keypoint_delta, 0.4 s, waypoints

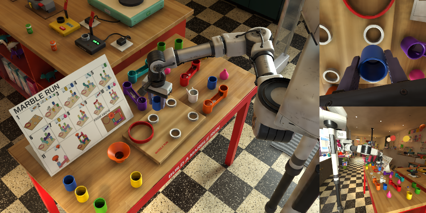R -14 1037 947, 0 100 0, -89 0 46, 41. Base. Camera 1145, 0 74 67, 100 0 0

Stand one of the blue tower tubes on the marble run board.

R552513567491500505509500496 B500500500
